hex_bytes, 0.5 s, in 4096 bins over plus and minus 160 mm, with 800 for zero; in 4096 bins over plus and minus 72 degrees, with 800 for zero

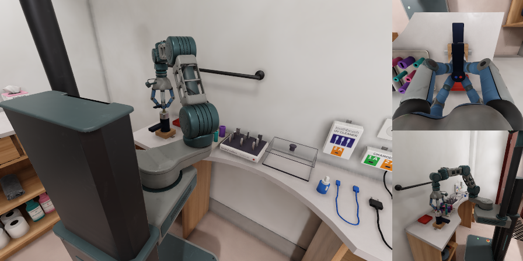R -180 357 977, 0 100 0, -16 0 99, 24, tips 0 -21 156, 24 0 157, 0 22 157, -20 0 157. Base. Camera 1351, 1 47 88, 100 -1 0

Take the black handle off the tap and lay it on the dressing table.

7275217AD6EA82988FF0B800800800800800800800800800800800800800800800
